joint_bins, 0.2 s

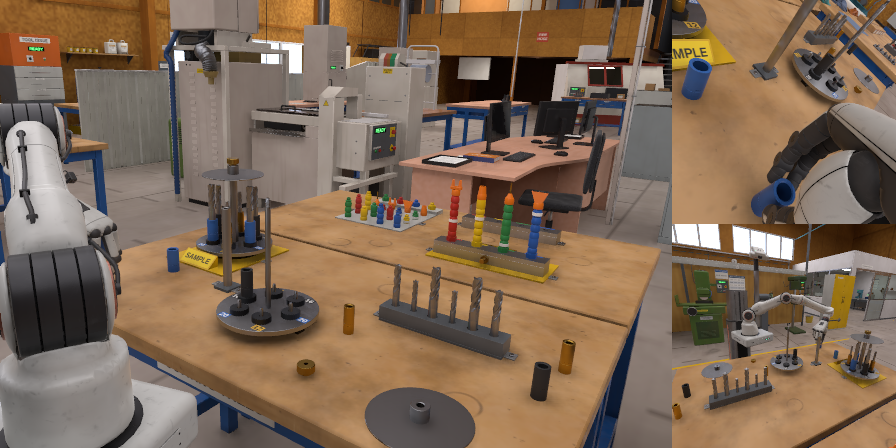R joints -49 57 53 -66 119 98, 563 413 55, 1 -1 -100, 8 -100 1, 23, tips 21 43 177, 35 86 178, 9 87 178, -14 57 89, -30 56 80. Torso joints 496. Base. Camera -402 -498 539, 91 30 -28, 32 -95 3

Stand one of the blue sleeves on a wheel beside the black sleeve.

129 123 132 127 130 127 14 128 129 128 128 127 128 128 127 128 128 128 126 128 128 127 128 128 128 128
